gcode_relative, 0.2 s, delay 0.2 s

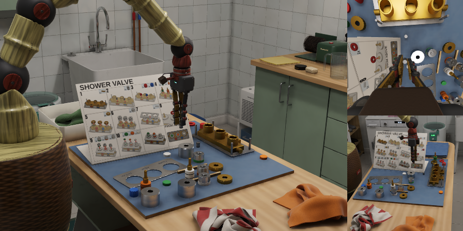R 654 62 136, 0 -1 -100, 10 -100 1, 12. Base. Camera -146 -1507 755, 42 85 -32, 90 -44 1

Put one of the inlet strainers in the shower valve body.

G91 G1 X47.3 Y7.3 Z-2.1 A-0.1 B-0.2 C0.3 S0.0
